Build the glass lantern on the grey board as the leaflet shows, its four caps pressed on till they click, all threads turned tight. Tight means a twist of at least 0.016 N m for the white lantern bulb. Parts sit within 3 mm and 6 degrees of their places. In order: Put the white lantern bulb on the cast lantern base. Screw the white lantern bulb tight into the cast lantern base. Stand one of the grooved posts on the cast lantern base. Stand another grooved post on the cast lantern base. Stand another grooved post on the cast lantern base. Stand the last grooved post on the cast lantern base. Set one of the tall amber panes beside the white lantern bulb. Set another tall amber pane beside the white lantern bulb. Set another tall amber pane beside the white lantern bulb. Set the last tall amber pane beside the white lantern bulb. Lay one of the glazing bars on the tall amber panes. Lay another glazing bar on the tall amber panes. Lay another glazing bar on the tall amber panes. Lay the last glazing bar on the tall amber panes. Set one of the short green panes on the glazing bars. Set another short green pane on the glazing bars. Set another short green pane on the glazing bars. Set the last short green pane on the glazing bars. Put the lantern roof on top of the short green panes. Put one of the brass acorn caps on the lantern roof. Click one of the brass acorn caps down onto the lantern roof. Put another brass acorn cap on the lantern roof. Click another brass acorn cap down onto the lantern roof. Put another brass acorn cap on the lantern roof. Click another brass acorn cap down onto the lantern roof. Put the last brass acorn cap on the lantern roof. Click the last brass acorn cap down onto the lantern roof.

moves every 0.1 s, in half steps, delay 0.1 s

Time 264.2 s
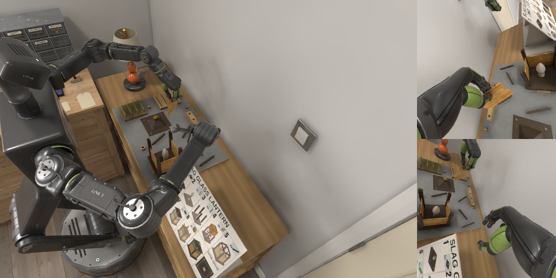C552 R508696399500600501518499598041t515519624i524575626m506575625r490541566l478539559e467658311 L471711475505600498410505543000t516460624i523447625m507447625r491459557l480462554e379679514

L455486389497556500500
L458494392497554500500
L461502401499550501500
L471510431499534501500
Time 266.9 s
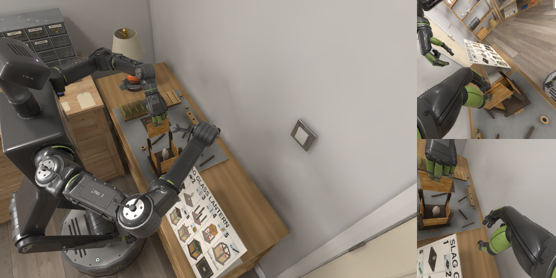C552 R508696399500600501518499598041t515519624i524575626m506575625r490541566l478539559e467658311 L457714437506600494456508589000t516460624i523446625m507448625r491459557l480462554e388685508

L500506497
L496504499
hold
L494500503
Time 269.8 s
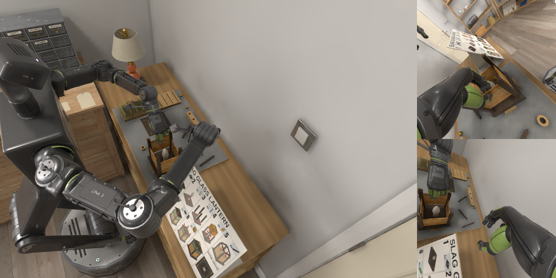C552 R508696399500600501518499598041t515519624i524575626m506575625r490541566l478539559e467658311 L457742437506600493456509589000t516460624i523446625m508447625r491459557l480462554e384701506

L497526500
L497516500
L497508500
hold
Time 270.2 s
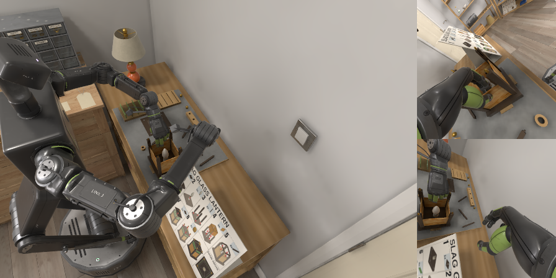C552 R508696399500600501518499598041t515519624i524575626m506575625r490541566l478539559e467658311 L457751437506600493456509589000t516460624i523446625m508447625r491459557l480462554e383703506

hold
Lt501494498i499503499m500503499l500501500
Lt500498500i500501500m500501500l500500501
Lt500501500i500499500m500499500l500499500
Lt500503500i500497500m500497500l500499500
Lt500505500i500495500m500495500
hold
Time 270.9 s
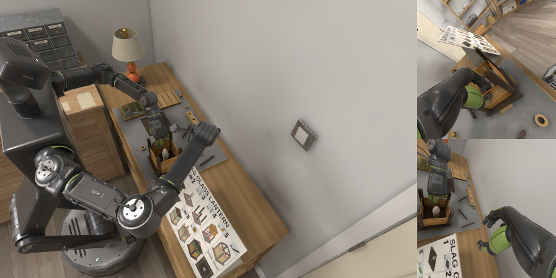C552 R508696399500600501518499598041t515519624i524575626m506575625r490541566l478539559e467658311 L457751437506600493456509589002t516462624i523445625m508446625r491459557l479461554e383703505

Lm500495500r500500502l501500502
Lm499496500r500501504l500500503
Lt499501500i500499500m499498500r500501503
Lm499499500r499501506l500500503
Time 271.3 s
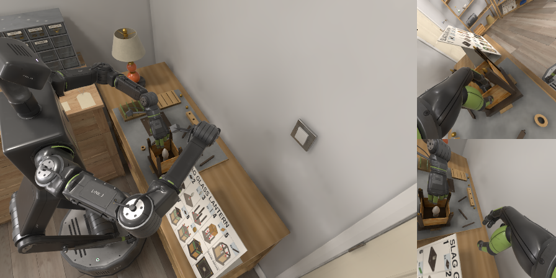C552 R508696399500600501518499598041t515519624i524575626m506575625r490541566l478539559e467658311 L457751437506600493456509589011t516466624i523441625m508440625r491459559l479461556e383704505

hold
Lr500499503
Lr500500502l500499501
L497496500t500502500i500498500m500498500r500500501
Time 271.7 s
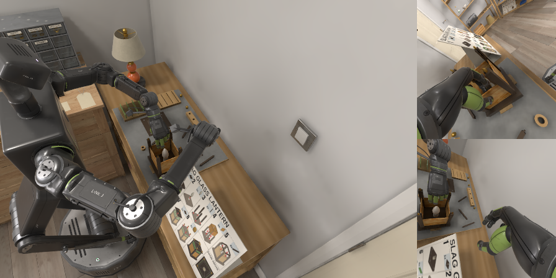C552 R508696399500600501518499598041t515519624i524575626m506575625r490541566l478539559e467658311 L457751437506600493456509589012t515467624i523440625m507439625r490460565l479461559e383704505

L497480500r500500501
L499460501t500502500i500498500
L497440503
L497432511500496500500
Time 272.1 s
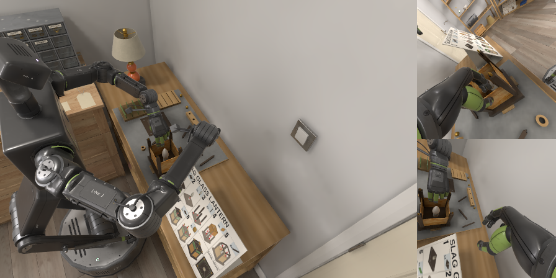C552 R508696399500600501518499598041t515519624i524575626m506575625r490541566l478539559e467658311 L457746437507600493456509589016t515469624i523438625m507437625r490460566l478461559e384702506

L497448542500482503500
L495474578503468506500
L494498602504460507500e449478534
L494520610504456507500
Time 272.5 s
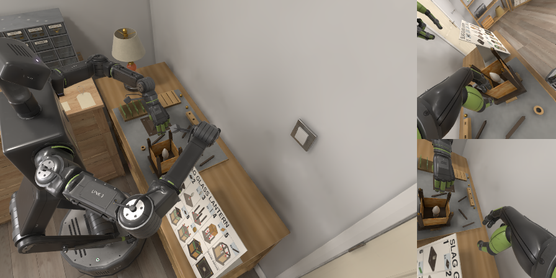C552 R508696399500600501518499598041t515519624i524575626m506575625r490541566l478539559e467658311 L457737449505600495441507581017t515469624i523437625m507437625r490460566l478461559e379696511

L495548603504458507500
L495572583504466504500
L496594549503480503500
L497602517501492501500
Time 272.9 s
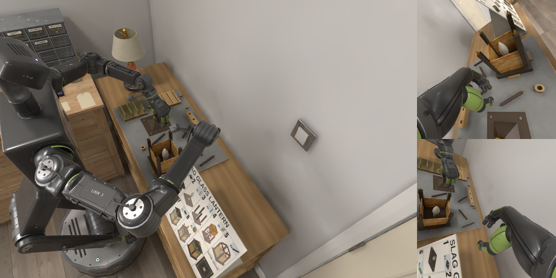C552 R508696399500600501518499598041t515519624i524575626m506575625r490541566l478539559e467658311 L456750470501600499421502561017t515469624i523437625m507437625r490460566l478461559e369697515

L499580501
L497552500
L499522499
L497506497501500499500
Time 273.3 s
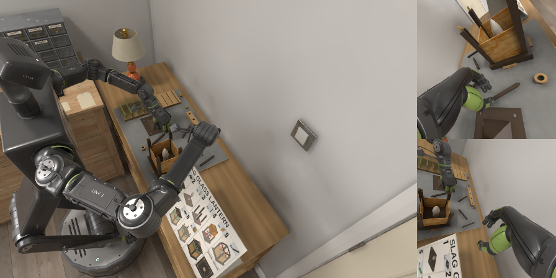C552 R508696399500600501518499598041t515519624i524575626m506575625r490541566l478539559e467658311 L456765471500600499420501560017t515469624i523437625m507437625r490460566l478461559e368704513

L497498500
hold
hold
hold
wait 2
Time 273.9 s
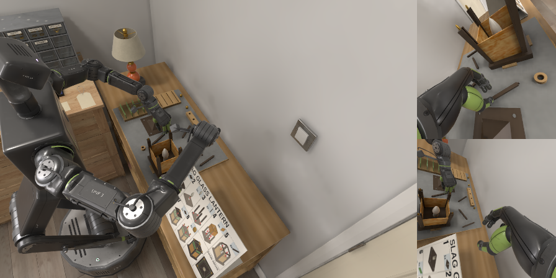C552 R508696399500600501518499598041t515519624i524575626m506575625r490541566l478539559e467658311 L456766470501600499420501560017t515469624i523437625m507437625r490460566l478461559e368705513

L493504493
L489512486e500500500
L482524479
L479530473499500499500
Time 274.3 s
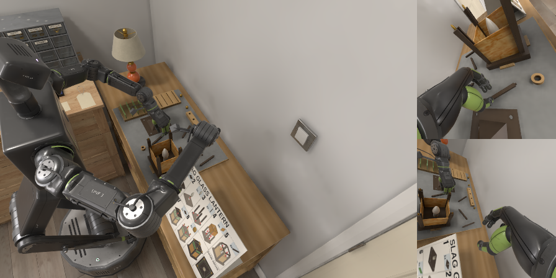C552 R508696399500600501518499598041t515519624i524575626m506575625r490541566l478539559e467658311 L455768468501600499420501559017t515469624i523437625m507437625r490460566l478461559e368705513

L482530479
L489524489
L494520494
L499518499
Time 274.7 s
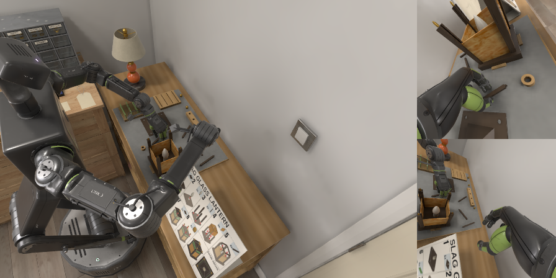C552 R508696399500600501518499598041t515519624i524575626m506575625r490541566l478539559e467658311 L452774464501600499420502559017t515469624i523437625m507437625r490460566l478461559e366708512

L499508501
L496506501
hold
hold
L497502500t500495500i500504500m500506500
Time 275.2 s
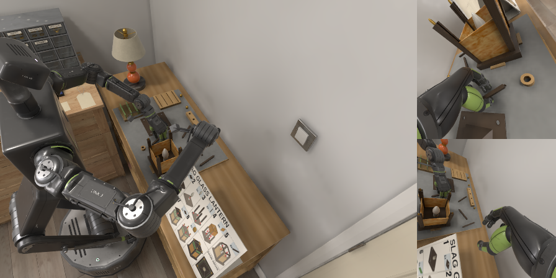C552 R508696399500600501518499598041t515519624i524575626m506575625r490541566l478539559e467658311 L452775464501600499420502559017t515470624i523437625m507437625r490460566l478461559e366709511

L497500500
Lt500495500i500504500
L499500501t500493499i500504500m500506499
Lt500493499i500504500m500506499
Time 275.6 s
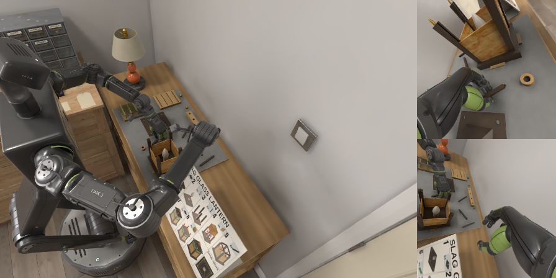C552 R508696399500600501518499598041t515519624i524575626m506575625r490541566l478539559e467658312 L452775464501600499420501559011t515468625i524442625m507443626r490460566l478461559e366709511

Lt500493499i500505500m499506500
L499500501500500500500t500498499i500505500m499500500
Lt500493498i500501499m499503498
Lt501484495i499505498m499507496r500500498l501500499
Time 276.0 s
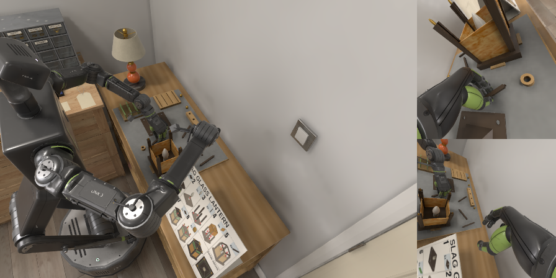C552 R508696399500600501518499598041t515519624i524575626m506575625r490541566l478539559e467658311 L452775464501600499420501560007t515467625i524445626m506446626r490460566l478461559e366709511

L497500500t502475491i498509496m499511494r500500497l501500497
Lt502473489i497511495m499512494
Lr500500497
Li497511495r500500497l500500498
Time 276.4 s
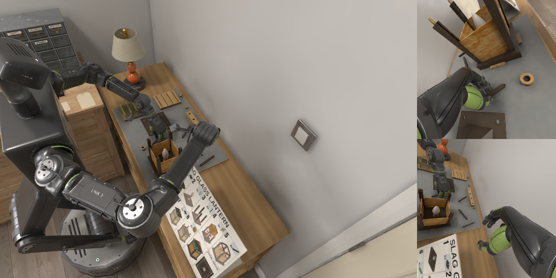C552 R508696399500600501518499598041t515519624i524575626m506575625r490541566l478539559e467658311 L452775464500600499420501560004t515465624i524445625m505446625r490460563l479461557e366709511

Ll501500498
Lt502475490i498512495r500500498l501501498
hold
hold
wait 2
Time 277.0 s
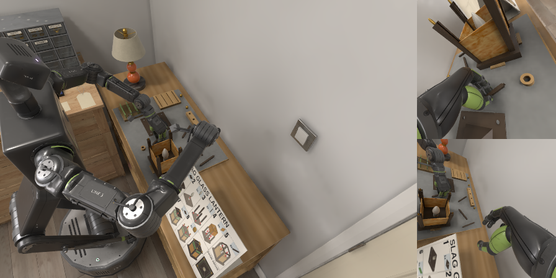C552 R508696399500600501518499598041t515519624i524575626m506575625r490541566l478539559e467658311 L452775464501600499420501560004t515465624i523445625m505446625r491460560l479461554e366709511

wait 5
L499484501
L500464500
L501432496
L501408490500502500500
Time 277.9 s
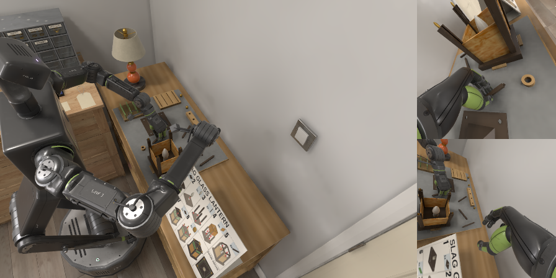C552 R508696399500600501518499598041t515519624i524575626m506575625r490541566l478539559e467658311 L452772465501600499420501560004t515465624i523445625m505446625r491460560l479461554e366707512

L506394483500506500500
L509392472499508501500e527454507
L514394460499510501500e540454500
L519402451500514500500e551460492
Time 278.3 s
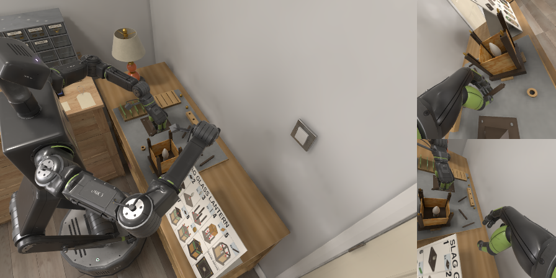C552 R508696399500600501518499598041t515519624i524575626m506575625r490541566l478539559e467658311 L453750461501600499422501562004t515465624i523445625m505446625r491460560l479461554e369699514

L523410438500518500500
L527420428500520500500
L533432417500522500500
L534448412499524501500
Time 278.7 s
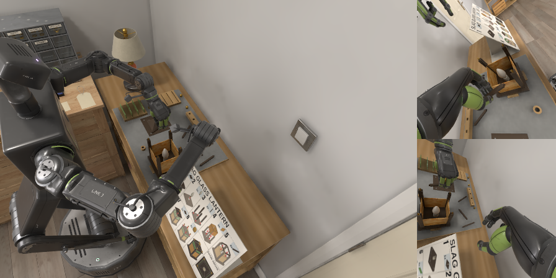C552 R508696399500600501518499598041t515519624i524575626m506575625r490541566l478539559e467658311 L459730447501600499431501572004t515465624i523445625m505446625r491460560l479461554e382691511

L536462405499526499500
L537476401499528499500e577488432
L536498405499526499500e570496428
L530516414499524499500e557510430
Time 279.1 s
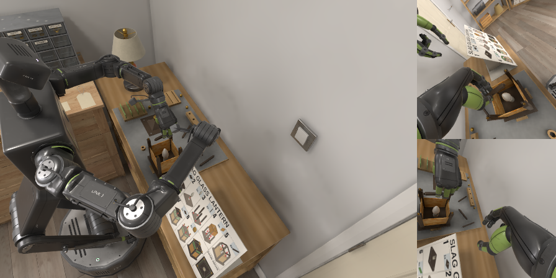C552 R508696399500600501518499598041t515519624i524575626m506575625r490541566l478539559e467658311 L467722427500600498446501584004t515465624i523445625m505446625r491460560l479461554e400687498

L517528446499514499500e534516452
L506528477499506499500
L499516496
hold
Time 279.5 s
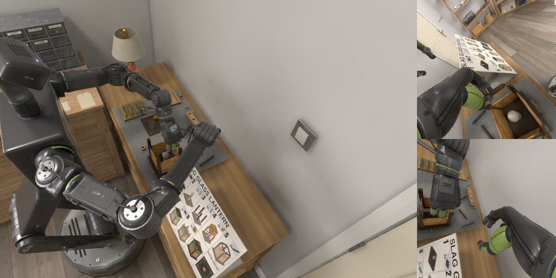C552 R508696399500600501518499598041t515519624i524575626m506575625r490541566l478539559e467658311 L472727413500600498457502590004t515465624i523445625m505446625r491460560l479461554e408689487

hold
hold
hold
hold
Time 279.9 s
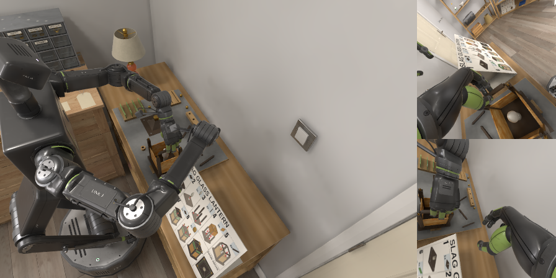C552 R508696399500600501518499598041t515519624i524575626m506575625r490541566l478539559e467658311 L472728414500600498457502590004t515465624i523445625m505446625r491460560l479461554e408690487

hold
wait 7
L496504501
L496512501
L496514501
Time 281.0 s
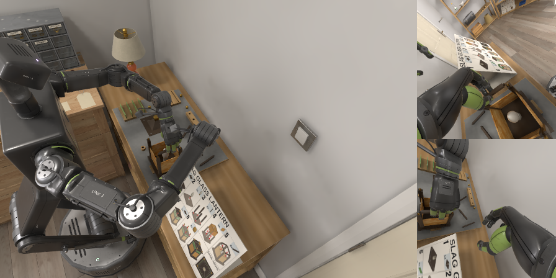C552 R508696399500600501518499598041t515519624i524575626m506575625r490541566l478539559e467658311 L472729414500600498457502590004t515465624i523445625m505446625r491460560l479461554e408690487

L496512501
L499510499
L500508497
L500506497
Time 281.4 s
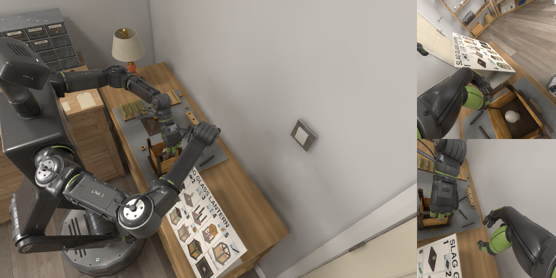C552 R508696399500600501518499598041t515519624i524575626m506575625r490541566l478539559e467658311 L472732414500600497457502590004t515465624i523445625m505446625r491460560l479461554e407692487

L500506497
L497504497
L493502499
L493500501
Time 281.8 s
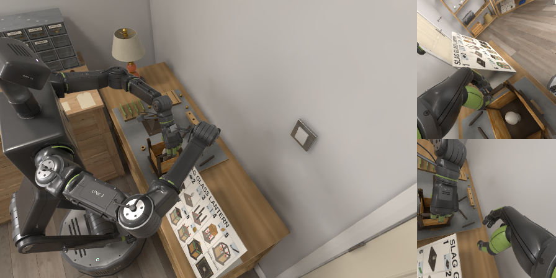C552 R508696399500600501518499598041t515519624i524575626m506575625r490541566l478539559e467658311 L473734413500600497457502590004t515465624i523445625m505446625r491460560l479461554e408693486

L494500506
L497500506
L499500504
L500502500
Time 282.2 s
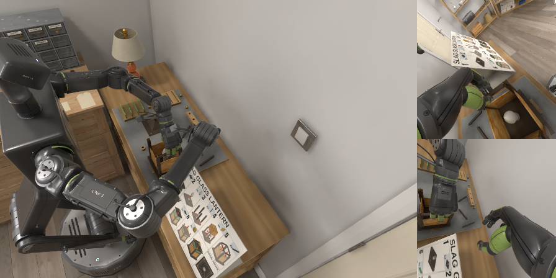C552 R508696399500600501518499598041t515519624i524575626m506575625r490541566l478539559e467658311 L472734413500600497457502590004t515465624i523445625m505446625r491460560l479461554e407693487

L499502499
hold
hold
hold
L497504497
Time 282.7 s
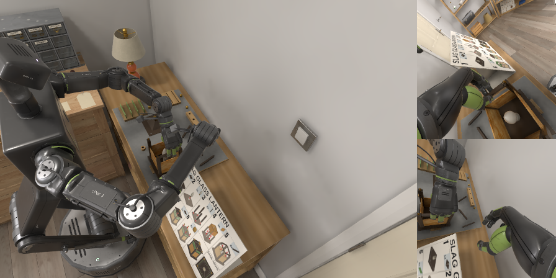C552 R508696399500600501518499598041t515519624i524575626m506575625r490541566l478539559e467658311 L472735413500600497457502590004t515465624i523445625m505446625r491460560l479461554e407694487

L497512497
L497518500
L497518503
L496518504
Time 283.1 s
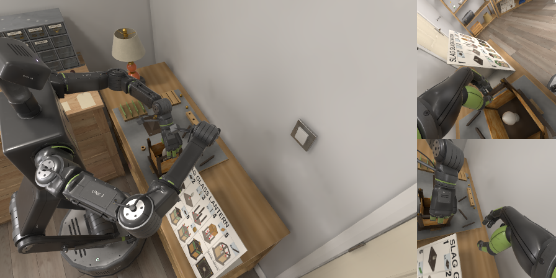C552 R508696399500600501518499598041t515519624i524575626m506575625r490541566l478539559e467658311 L472738413500600497457502590004t515465624i523445625m505446625r491460560l479461554e407695486

L494518506
L496518501
L499518499
L499516499
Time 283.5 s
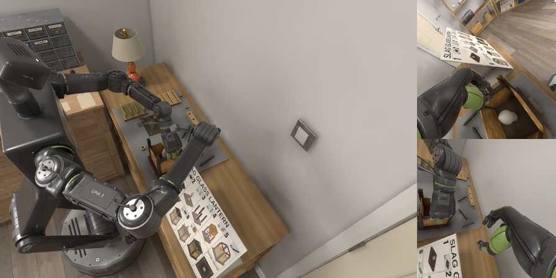C552 R508696399500600501518499598041t515519624i524575626m506575625r490541566l478539559e467658311 L472742413500600497457502590004t515465624i523445625m505446625r491460560l479461554e406698486

L497512500
L497506500
L497504500
hold
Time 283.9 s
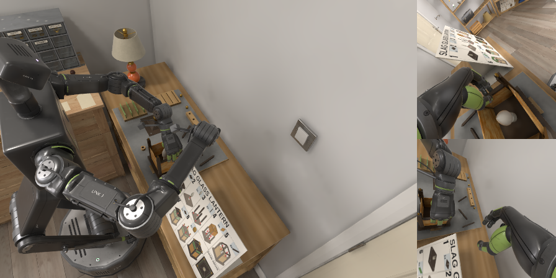C552 R508696399500600501518499598041t515519624i524575626m506575625r490541566l478539559e467658311 L472746413500600497457502590004t515465624i523445625m505446625r491460560l479461554e406700485

hold
L496500501t501481493i498509496m500509495l500501500
Lt500493498i499503499m500503499l500501500
Lt500501500i500499500m500499500l500499500
Lt500503500i500497500m500497500l500499500
Lt500505500i500495500m500495500
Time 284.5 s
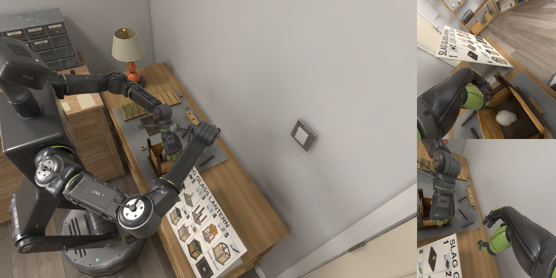C552 R508696399500600501518499598041t515519624i524575626m506575625r490541566l478539559e467658311 L472746413500600497457502590007t515467625i523444625m505445626r490460560l479461554e406700485

Lt500505500i500493500m501492500r500500502l500500502
Lt501502500i501495500m501494500
hold
Lt500498500m501499500r500500502l500500502
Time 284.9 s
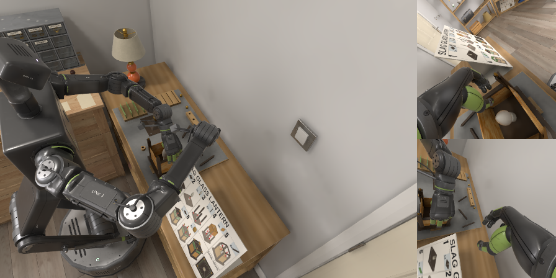C552 R508696399500600501518499598041t515519624i524575626m506575625r490541566l478539559e467658311 L472746413500600497457502590019t515471625i524437625m506437625r491460562l479461556e406700485

hold
Lt500499500r500500502
Lr500500502l501500502
hold
L497494500r500500502
L497480500
L497460500l500500501
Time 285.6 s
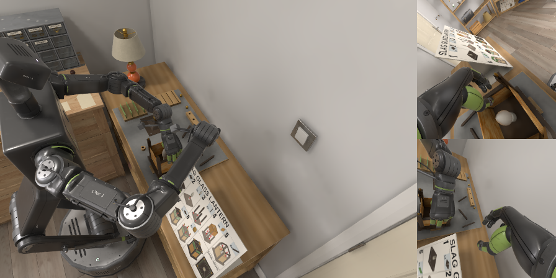C552 R508696399500600501518499598041t515519624i524575626m506575625r490541566l478539559e467658311 L472745413500600497457502590017t515469625i524437625m506437625r491460565l479461559e406700486

L497430500e510458507
L497408503
L499420510500498500500
L503444523500494500500
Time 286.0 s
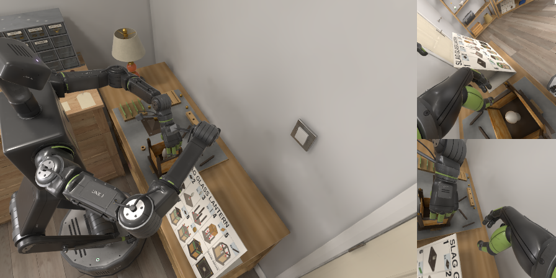C552 R508696399500600501518499598041t515519624i524575626m506575625r490541566l478539559e467658311 L472730414500600497457502590017t515469625i524437625m506437625r491460566l479461560e407692487

L512470555500486500500
L519486588500476500500
L525498608500470500500
L528506613501470501500
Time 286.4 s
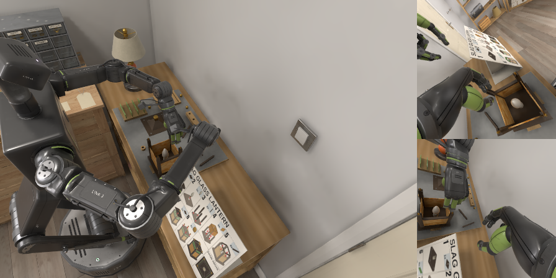C552 R508696399500600501518499598041t515519624i524575626m506575625r490541566l478539559e467658311 L476724428501600498445502583017t515469625i524437625m506437625r491460566l479461560e404688492

L526514612501470501500
L526520612501470499500e473500527
L525528610501470499500
L525536608501470499500
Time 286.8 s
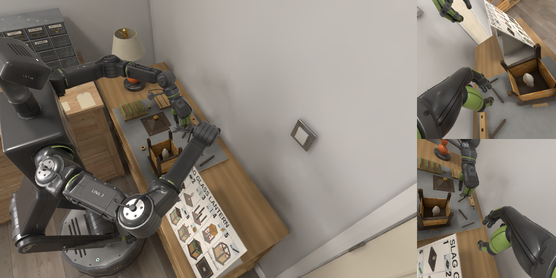C552 R508696399500600501518499598041t515519624i524575626m506575625r490541566l478539559e467658311 L483728453501600498427502568017t515469625i524437625m506437625r491460566l479461560e398688500

L525548605503472500500
L524556601503474500500
L521568586501476499500
L517582574501480499500
